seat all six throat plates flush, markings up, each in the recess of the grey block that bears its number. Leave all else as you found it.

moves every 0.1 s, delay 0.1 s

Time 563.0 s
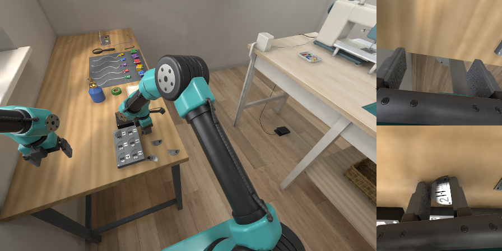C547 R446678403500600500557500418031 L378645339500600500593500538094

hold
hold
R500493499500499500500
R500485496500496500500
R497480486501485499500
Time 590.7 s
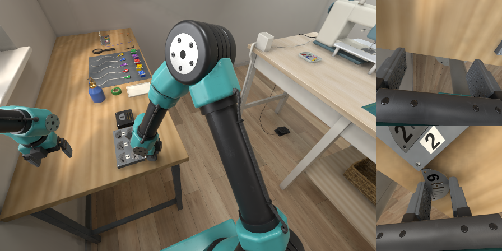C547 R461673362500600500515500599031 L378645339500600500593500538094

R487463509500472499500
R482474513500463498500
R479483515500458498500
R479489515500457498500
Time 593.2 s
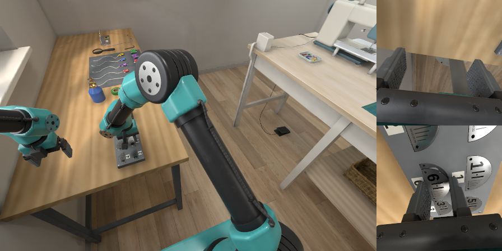C547 R431673383498600508407501462031 L378645339500600500593500538094

R502501497
R502500496
R501500497
R501500498
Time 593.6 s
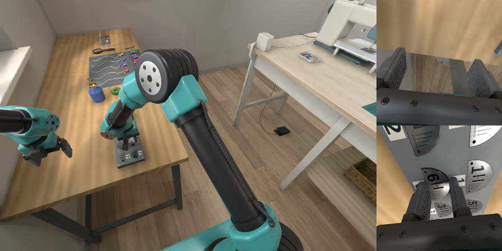C547 R432674382498600508408501462031 L378645339500600500593500538094

hold
hold
R500500499500500500511
hold
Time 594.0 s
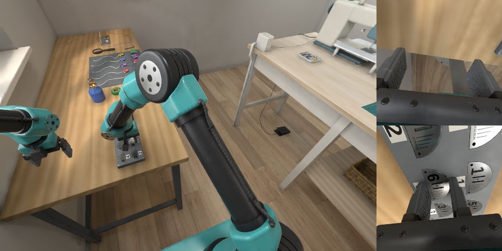C547 R432674382497600508407501462031 L378645339500600500593500538094

hold
hold
hold
hold
R500491500
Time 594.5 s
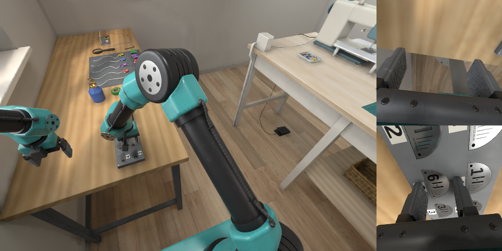C547 R432674382497600508408501462042 L378645339500600500593500538094

R502479499499500500540
R510465490498500500540
R520458479497500499540
R530460468496500498540
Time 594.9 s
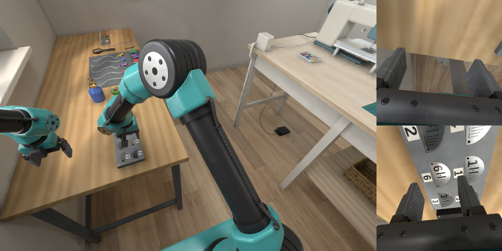C547 R436660377498600506408500462063 L378645339500600500593500538094

R535471463495500498500
R527478472495500498500
R514483484
R505491494
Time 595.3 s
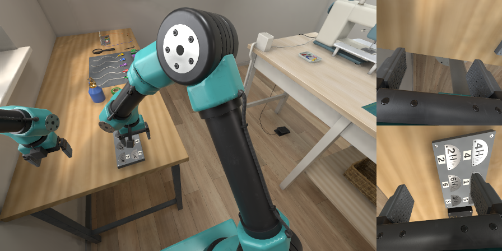C547 R447649365500600501408500462094 L378645339500600500593500538094

hold
hold
R500500500
hold
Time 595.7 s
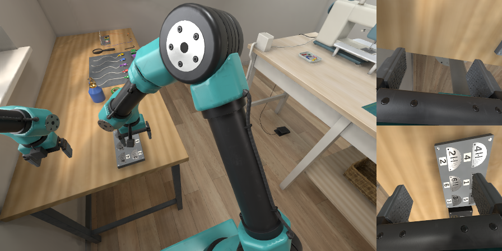C547 R448649365500600500408500462094 L378645339500600500593500538094

hold
hold
hold
hold
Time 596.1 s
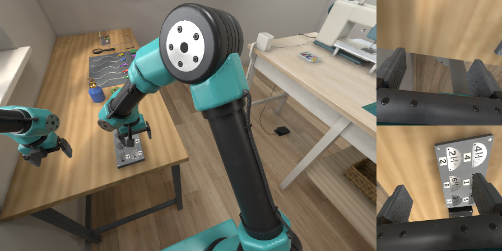C547 R448649365500600500408500462094 L378645339500600500593500538094

done
